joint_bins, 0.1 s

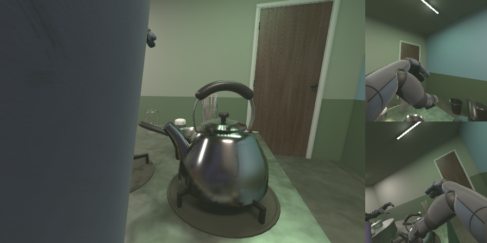R joints 51 25 -23 119 -88 51 -138, 452 -33 355, -35 91 -22, 82 41 39, 83, tips 17 -11 104, 26 92 107, 7 92 107. L joints 13 37 76 127 90 -88 26, 342 498 343, 69 -54 -49, -72 -40 -56, 47, tips 17 -11 106, 26 -73 107, 7 -73 107. Torso joints 259. Camera 215 82 247, 49 85 -22, 87 -50 0

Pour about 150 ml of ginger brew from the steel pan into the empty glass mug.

128 128 128 128 128 128 128 255 128 128 128 128 128 128 128 128 128 129 132 121 121 129 128 113 159 128 128 128 128 128 128 128 128 128 128
